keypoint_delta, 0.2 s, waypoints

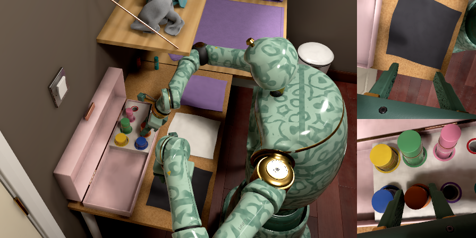R -116 1054 843, -49 87 5, 12 1 99, 41. L 4 931 536, 3 99 16, 98 1 -21, 60. Base. Camera 1113, 1 76 65, 100 -2 0

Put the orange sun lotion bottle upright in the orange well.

R500500500499499497500499506 L500500500 B500500500
